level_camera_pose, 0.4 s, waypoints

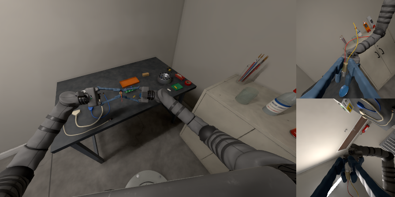R -157 418 433, -98 -16 -7, -6 68 -73, 14. L -159 380 396, 97 0 23, 16 71 -69, 12. Camera 626, 0 73 68, 100 0 0
R461605358402484493494568427014 L460595349597500523516571431012

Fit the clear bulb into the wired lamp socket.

R461603357401485494494568427000 L460595349597500523516571431000
